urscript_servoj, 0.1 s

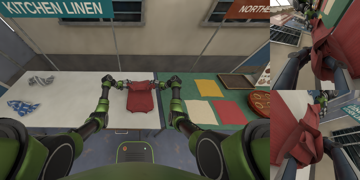R joints 14 26 67 39 -96 -72, 671 -155 974, 35 91 -21, 28 11 95, 3, tips 0 -11 146, 12 7 147, -12 12 146. L joints 2 25 70 40 -92 -64, 670 39 980, 31 -93 -21, -28 12 -95, 3, tips 0 14 146, 12 -6 147, -12 -6 146. Torso joints 683. Base. Head 0 55. Camera 108 -1 1678, 57 0 -82, 0 -100 0
servoj([0.2402, 0.4620, 1.1705, 0.6885, -1.6817, -1.2595]) # right
rq_move(248) # right
set_thumb([0.000, -0.011, 0.146]) # right
set_index([0.012, 0.007, 0.147]) # right
set_middle([-0.012, 0.012, 0.146]) # right
servoj([0.0323, 0.4371, 1.2267, 0.6906, -1.6036, -1.1126]) # left
rq_move(250) # left
set_thumb([0.000, 0.014, 0.146]) # left
set_index([0.012, -0.006, 0.147]) # left
set_middle([-0.012, -0.006, 0.146]) # left
set_torso([0.683])
set_base([0.000, 0.000, 0.0000])
set_head([-0.0001, 0.9596])

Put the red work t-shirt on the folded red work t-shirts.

servoj([0.2421, 0.4265, 1.1986, 0.6760, -1.6750, -1.2795]) # right
rq_move(255) # right
set_thumb([0.000, 0.023, 0.124]) # right
set_index([0.012, -0.021, 0.132]) # right
set_middle([-0.012, -0.014, 0.133]) # right
servoj([0.0284, 0.3963, 1.2645, 0.6737, -1.5960, -1.1092]) # left
rq_move(255) # left
set_thumb([0.000, -0.021, 0.124]) # left
set_index([0.012, 0.022, 0.131]) # left
set_middle([-0.012, 0.018, 0.132]) # left
set_head([-0.0007, 0.9569])
